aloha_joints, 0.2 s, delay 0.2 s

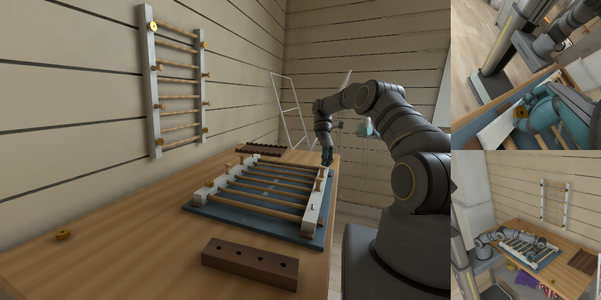R joints 72 52 14 52 -3 108 -166, 249 -404 63, 3 -8 -100, -26 96 -9, 20, tips 12 22 104, 20 55 105, 5 53 105. Torso joints 493. Base. Camera 216 474 309, 45 -86 -24, -89 -46 0
[1.253, 0.915, 0.243, 0.904, -0.060, 1.884, -2.891, 0.24, 0.012, 0.022, 0.104, 0.020, 0.055, 0.105, 0.005, 0.053, 0.105, 0.493, 0.000, 0.000, 0.000]

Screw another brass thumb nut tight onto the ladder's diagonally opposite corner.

[1.364, 0.804, 0.204, 1.090, 0.258, 1.643, -2.339, 0.04, 0.013, 0.040, 0.099, 0.019, 0.044, 0.102, 0.005, 0.043, 0.101, 0.493, 0.000, 0.000, 0.000]
